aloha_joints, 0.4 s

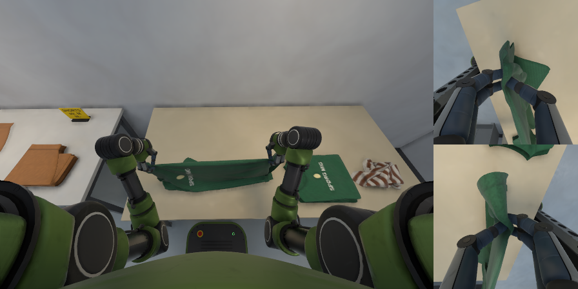R joints 10 1 137 19 -108 161, 419 -251 1045, -12 0 -99, -94 -34 11, 0, tips 0 -5 141, 12 7 144, -12 7 144. L joints 19 -2 141 21 -110 158, 387 292 1046, -12 0 -99, 95 -28 -11, 0, tips 0 7 141, 12 -9 144, -12 -8 144. Torso joints 679. Base. Head 0 57. Camera 102 0 1671, 54 0 -84, 0 -100 0
[0.332, -0.036, 2.454, 0.370, -1.912, 2.758, 0.00, 0.000, 0.007, 0.141, 0.012, -0.009, 0.144, -0.012, -0.008, 0.144, 0.180, 0.018, 2.389, 0.326, -1.882, 2.817, 0.00, 0.000, -0.005, 0.141, 0.012, 0.007, 0.144, -0.012, 0.007, 0.144, 0.679, 0.000, 0.000, 0.000, 0.001, 1.002]

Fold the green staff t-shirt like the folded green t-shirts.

[0.335, -0.036, 2.454, 0.371, -1.912, 2.756, 0.00, 0.000, -0.012, 0.130, 0.012, 0.008, 0.136, -0.012, 0.008, 0.136, 0.182, 0.018, 2.389, 0.326, -1.882, 2.816, 0.00, 0.000, 0.015, 0.129, 0.012, -0.010, 0.136, -0.012, -0.011, 0.135, 0.679, 0.000, 0.000, 0.000, -0.001, 1.003]
